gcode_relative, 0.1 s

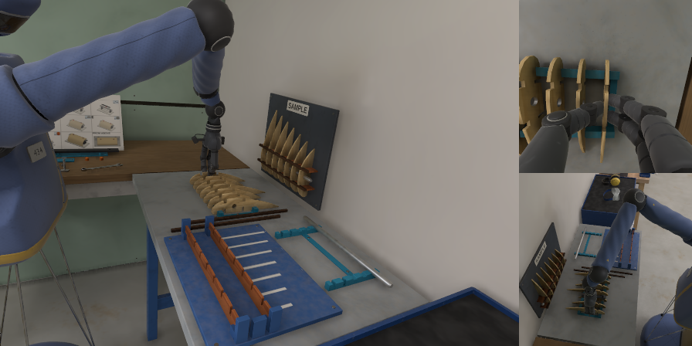R 656 286 60, -1 5 -100, -16 99 5, 0, tips 0 -12 176, 15 11 178, -15 11 178. Base. Camera 439 -945 497, 32 89 -32, 95 -30 11

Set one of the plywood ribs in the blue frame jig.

G91 G1 X0.2 Y-0.9 Z13.1
